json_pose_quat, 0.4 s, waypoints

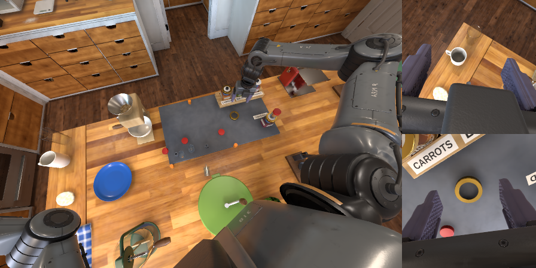R 421 -503 1045, 0 0 -100, -67 -74 0, 74. L 685 472 1423, 71 0 -70, 0 -100 0, 94. Base. Head -39 69. Camera 203 -35 1689, 28 -23 -93, -63 -77 0
{"right": {"position": [0.421, -0.503, 1.045], "rotation": [0.000, 0.933, -0.360, 0.001], "gripper": 0.074}, "left": {"position": [0.685, 0.472, 1.423], "rotation": [0.001, -0.923, -0.001, -0.384], "gripper": 0.094}, "base": [0.000, 0.000, 0.000], "head": [-0.686, 1.200]}

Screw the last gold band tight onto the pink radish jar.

{"right": {"position": [0.404, -0.480, 1.024], "rotation": [0.000, 0.999, 0.052, 0.001]}}
